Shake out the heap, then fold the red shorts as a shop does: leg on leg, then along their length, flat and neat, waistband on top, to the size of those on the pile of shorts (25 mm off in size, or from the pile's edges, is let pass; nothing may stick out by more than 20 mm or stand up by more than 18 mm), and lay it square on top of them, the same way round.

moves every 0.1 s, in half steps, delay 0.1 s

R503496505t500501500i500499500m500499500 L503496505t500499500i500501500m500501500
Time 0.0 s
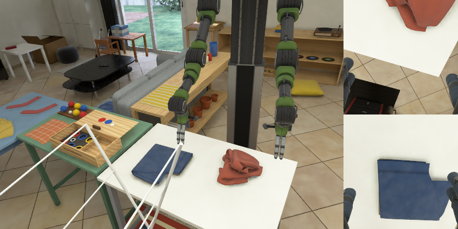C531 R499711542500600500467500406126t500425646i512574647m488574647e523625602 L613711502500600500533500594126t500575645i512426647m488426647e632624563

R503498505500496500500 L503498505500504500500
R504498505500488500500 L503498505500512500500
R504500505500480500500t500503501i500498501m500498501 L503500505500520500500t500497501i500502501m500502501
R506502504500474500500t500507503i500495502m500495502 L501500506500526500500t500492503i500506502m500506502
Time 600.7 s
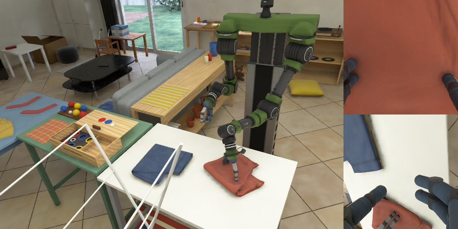C531 R531730600467585458552553566040t500471645i512528647m488528647e593725707 L559763520500600500521500402120t500569645i512431647m488432646e626710587

hold
hold
Li500505502
hold
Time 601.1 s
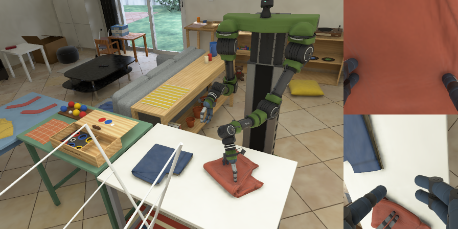C531 R531730600467585458552553566040t500471645i512528647m488528647e593725707 L558763519500600500519501402120t500569645i512432647m488432647e625709586

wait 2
L500506500498502501500
L496508495498508501500
L491508491497514499500t500500501
L486508489497518499500
L482506486499522498500
L480508485500524500500
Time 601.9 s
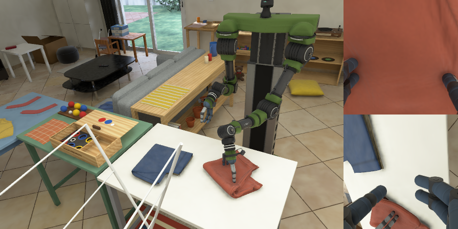C531 R531730600467585458552553566040t500471645i512528647m488528647e593725707 L557763518500600500514500401121t500570646i512432647m488432647e625709586

L478508486498526501500t500499500
L478508486498528501500m500502501
L476506487498528501500t500498500
L474506486498530501500
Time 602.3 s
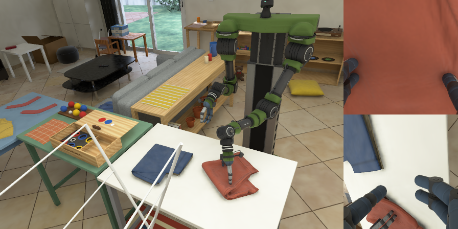C531 R531730600467585458552553566040t500471645i512528647m488528647e593725707 L553763516500600500500500400120t500570646i512432647m488432647e623706584

L472508487498530501500
L471508489498532501500m500502501
L469508490498532501500
L468508493500534500500i500505501
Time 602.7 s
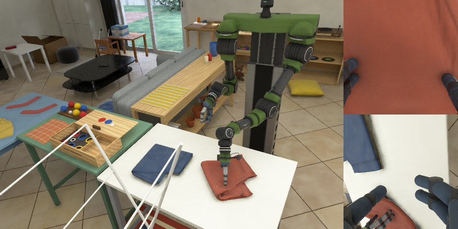C531 R531730600467585458552553566040t500471645i512528647m488528647e593725707 L549763514500600500484500401119t500568646i512432647m488432647e621704582

L466508494500534500500
L464506495498534501500t500501500i500505501
L465508496498532501500i500504501
L466508498498532501500
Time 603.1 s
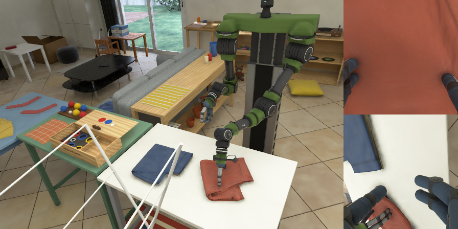C531 R531730600467585458552553566040t500471645i512528647m488528647e593725707 L543763513500600500467500406120t500569645i512432647m488432647e618700580

L467508500498532501500t500499500
L467508500499532503500
L466508503499532503500
L469508504498532501500
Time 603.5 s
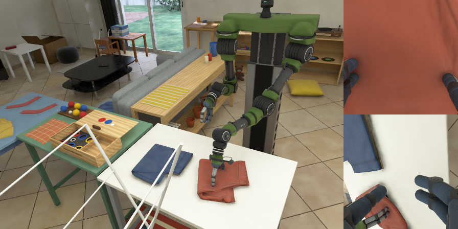C531 R531730600467585458552553566040t500471645i512528647m488528647e593725707 L538763512500600500452500412120t500569645i512432646m488432647e615697578

L469506505498530501500
L470508507498528501500
L473508508501528502500m500503500
L475508507501526502500
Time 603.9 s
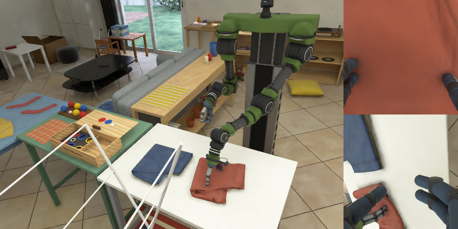C531 R531730600467585458552553566040t500471645i512528647m488528647e593725707 L534763513500600500440500420120t500569645i512432646m488432647e613694577

L477508508501524502500
L479508507498522501500
L482508508498518501500
Lt500500501
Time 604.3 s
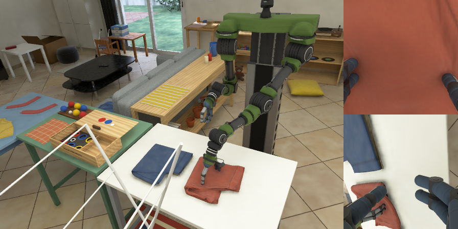C531 R531730600467585458552553566040t500471645i512528647m488528647e593725707 L529763514500600500429500429120t500569645i512432646m488432646e610689575

hold
hold
Lm500503501
Li500504502
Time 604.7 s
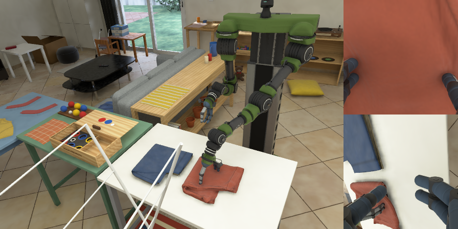C531 R531730600467585458552553566040t500471645i512528647m488528647e593725707 L528763514500600500427500432120t500569646i512432647m488432646e609688575

hold
L501498502
L501490502i500504501
L502480504t500500499m500502502
L504464503
L504450505t500498500i500503500m500504501
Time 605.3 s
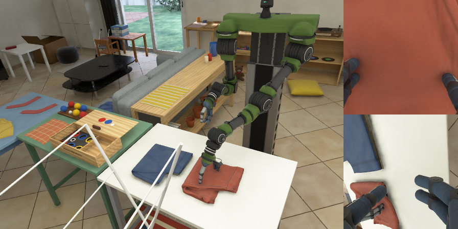C531 R531730600467585458552553567040t500471645i512528647m488528647e593725707 L528761514500600500427500432118t500569645i512435648m488433648e610690576

L506438504499498503500t500495501m500503500
L508432503499496503500t500483504i500510502m500511502
R503500501 L513432500497494504500t500499500i500500499m500499499
L521430497497492504500t500497499i500504499m500503499
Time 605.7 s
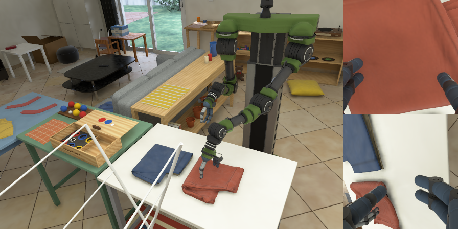C531 R531730600467585458552553566040t500471645i512528647m488528647e593725707 L528753514499600499428499431102t500559648i512440648m488440649e612693577

L529432495497490504500t500499499i500499499m500500499
L537432494495490504500t500493501i500505501m500504501
L543436493495490504500t500501499i500501499m500499499
L546442494495492503500t500495499i500509499m500507499
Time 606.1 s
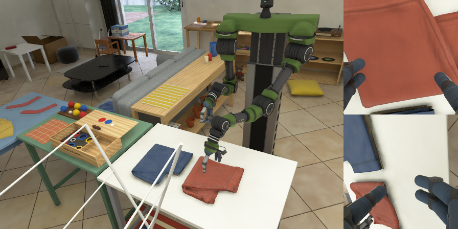C531 R531730600467585458552553567040t500471645i512528647m488528647e593725707 L532743514497600497431496428098t500557647i512442648m488441648e615697578

L546448494496492502500t500493499i500509499m500508499
L543456493496494502500t500491499i500511499m500510499
L533470496t500491500i500505500m500510500
Lt500496500i500504500m500504500
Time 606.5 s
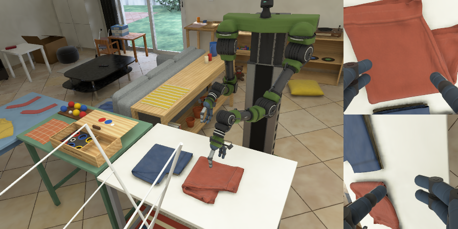C531 R531730600467585458552553567040t500471645i512528647m488528647e593725707 L539734512495600494434493425079t500549646i512454646m488452647e620702579

L509490500500498500500
Lt500490499i500510500m500507500
Lt500498500i500501500m500502500
Lt500493500i500505500m500506500
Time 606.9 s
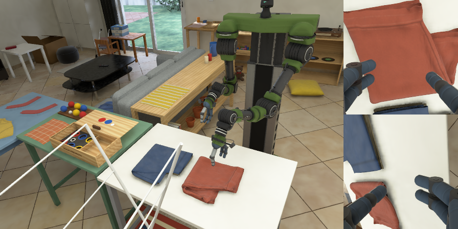C531 R531730600467585458552553567040t500471645i512528647m488528647e593725707 L540733512495600494435493424067t500542646i512459647m488457647e620702579

Lt500503500i500497500m500499500
L503500501i500497500
L501500502503498501500
L501502502504494505500
L500502504508490507500
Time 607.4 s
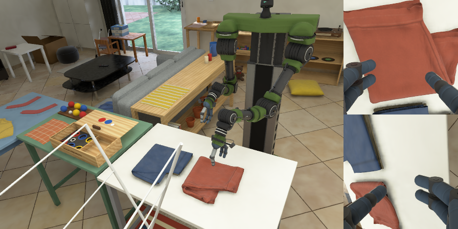C531 R531730600467585458552553567040t500471645i512528647m488528647e593725707 L540733512495600495436493424071t500545646i512456647m488456647e620702579

L498502505511486508500
L494504507512482512500
L493504508515476513500
L491506509518472516500
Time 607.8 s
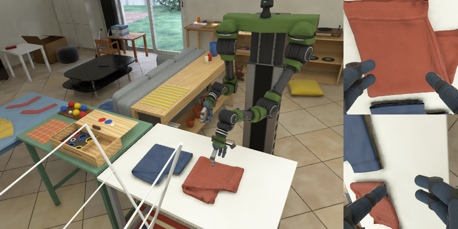C531 R531730600467585458552553567040t500471645i512528647m488528647e593725707 L539734513489599501443495418071t500545646i512456647m488456647e621702579

L488504508522468518500
L486504507524464522500
L485502505526460523500
L484502503528454527500
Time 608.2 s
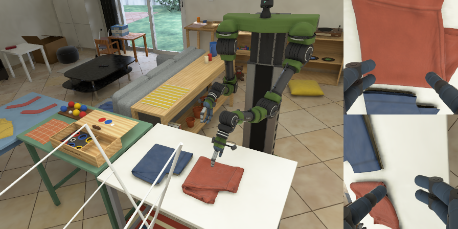C531 R531730600467585458552553567040t500471645i512528647m488528647e593725707 L537735514478597510459500409071t500545646i512456647m488456647e621702578

L480500500531450528500
L479498497533446529500
L477496493534442530500
L476494487536438534500
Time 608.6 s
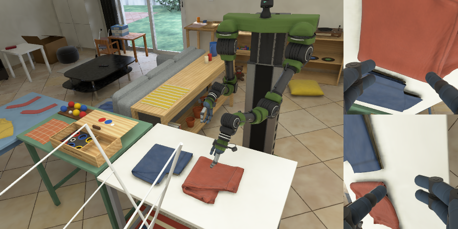C531 R531730600467585458552553567040t500471645i512528647m488528647e593725707 L533735514463591517482511402071t500545646i512456647m488456647e622701577

L475492481537434536500
L476490472539430537500
L479488464539426537500
L481486454539424537500
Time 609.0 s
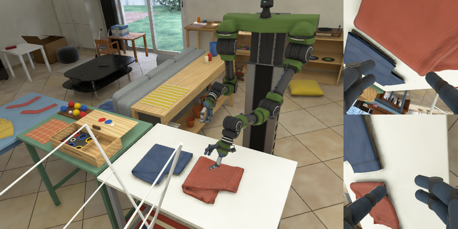C531 R531730600467585458552553567040t500471645i512528647m488528647e593725707 L528734510438577516516533407071t500545646i512456647m488456647e623701575

L486486447540420539500
L494486439542416538500
L503486430543412540500
L510490422543410540500
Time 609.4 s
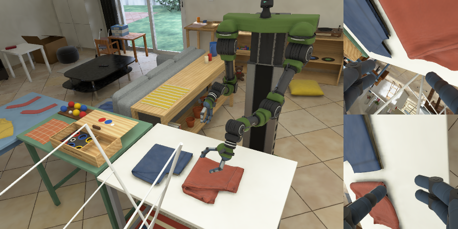C531 R531730600467585458552553567040t500471645i512528647m488528647e593725707 L526731501420561500543557430071t500545646i512456647m488456647e624700573

L518492416541408540500
L529494411541406540500
L539494409541404540500
L548492409544402541500
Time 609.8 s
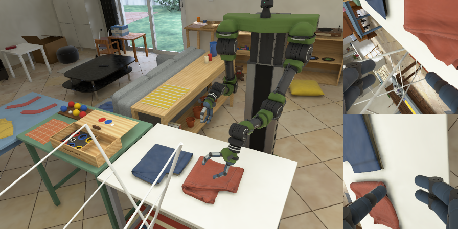C531 R531730600467585458552553567040t500471645i512528647m488528647e593725707 L529730487416546471554579471071t500545646i512456647m488456647e626700571

L558490411546400542500
L568490413550398545500
L576492418552398544500
L583498423551398543500
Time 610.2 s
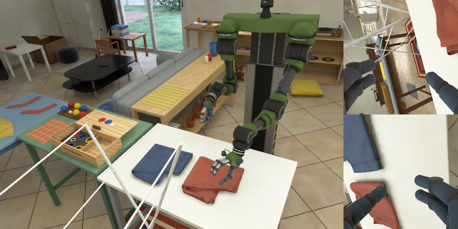C531 R531730600467585458552553567040t500471645i512528647m488528647e593725707 L536729474428540443540591513071t500545646i512456647m488456647e627699568

L590506434552400540500
L594514445551400538500
L597518457552402535500
L598518465552402535500
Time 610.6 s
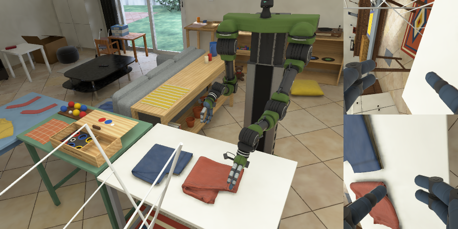C531 R531730600467585458552553567040t500471645i512528647m488528647e593725707 L552731462459548422498585553071t500545646i512456647m488456647e629696564

L601516470551402534500
L604512471550404532500
L604506476547406531500
L602500481547408531500
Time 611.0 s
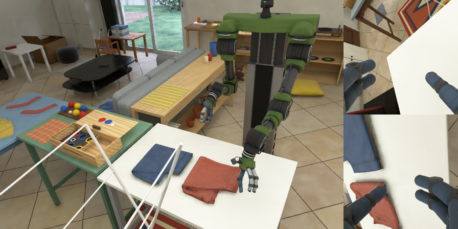C531 R531730600467585458552553567040t500471645i512528647m488528647e593725707 L566733458487562423459567562071t500545646i512456647m488456647e631695561

L594500489545410530500
L587498497544414528500
L579496503543418526500
L570494509542424524500
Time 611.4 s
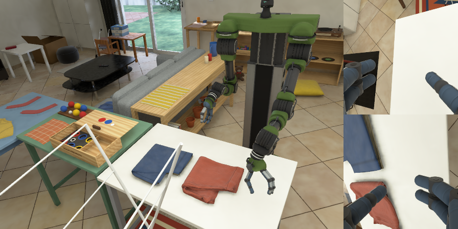C531 R531730600467585458552553567040t500471645i512528647m488528647e593725707 L583734456511581442421542544071t500545646i512456647m488456647e635690554

L562494515541428523500
L552490518539432522500
L546488518538438520500
L538488520535442519500
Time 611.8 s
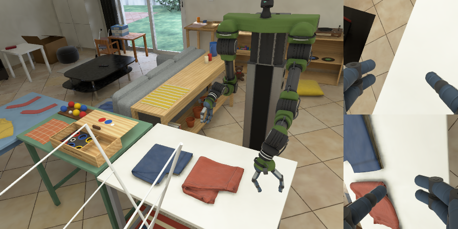C531 R531730600467585458552553567040t500471645i512528647m488528647e593725707 L592733458517593467405525518071t500545646i512456647m488456647e638688550

L533486518533448518500
L526486519529454515500
L524486518526458514500
L518486516523464511500
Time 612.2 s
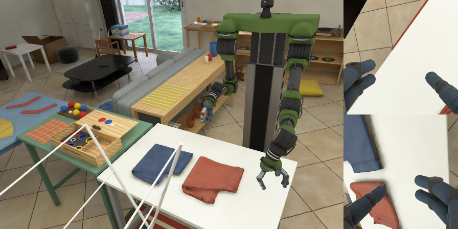C531 R531730600467585458552553567040t500471645i512528647m488528647e593725707 L596732461516598485401516498071t500545646i512456647m488456647e640686548

L515486513520470510500
L511486510517476508500
L509488509514480507500
L506490508509486505500
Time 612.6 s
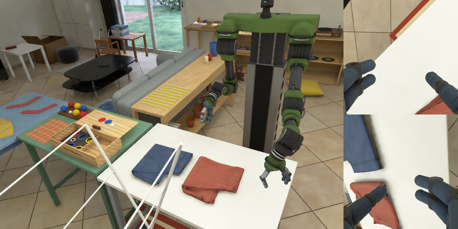C531 R531730600467585458552553567040t500471645i512528647m488528647e593725707 L598730463512599499402511482071t500545646i512456647m488456647e642684546

L503494507506490504500
hold
hold
hold
